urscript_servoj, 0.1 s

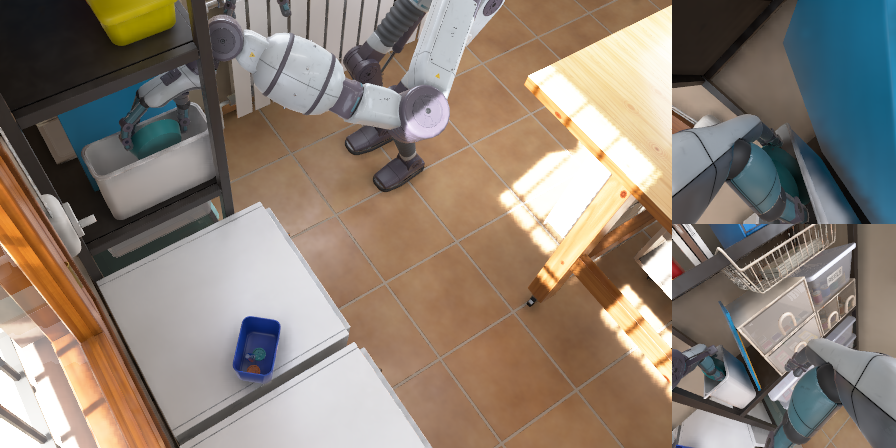R joints 143 27 -114 141 -136 80 14, 579 76 358, 43 68 -59, 68 -68 -29, 119, tips 21 -14 152, 30 130 154, 6 130 155. L joints 85 39 -45 97 26 -76 36, 909 239 298, 27 15 -95, -96 3 -27, 107, tips 27 -5 155, 30 -131 153, 7 -133 153. Torso joints 424. Camera 1125 1144 1445, -31 -39 -86, -84 54 6
servoj([2.4891, 0.4670, -1.9869, 2.4535, -2.3662, 1.4025, 0.2490]) # right
rq_move(0) # right
set_thumb([0.021, -0.014, 0.152]) # right
set_index([0.030, 0.130, 0.154]) # right
set_middle([0.006, 0.130, 0.155]) # right
servoj([1.4828, 0.6721, -0.7906, 1.6945, 0.4541, -1.3319, 0.6229]) # left
rq_move(26) # left
set_thumb([0.027, -0.005, 0.155]) # left
set_index([0.030, -0.131, 0.153]) # left
set_middle([0.007, -0.133, 0.153]) # left
set_torso([0.424])

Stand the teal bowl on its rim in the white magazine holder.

servoj([1.4562, 0.6646, -0.7962, 1.6684, 0.4472, -1.3200, 0.6232]) # left
rq_move(58) # left
set_thumb([0.026, -0.018, 0.156]) # left
set_index([0.030, -0.133, 0.152]) # left
set_middle([0.008, -0.120, 0.155]) # left
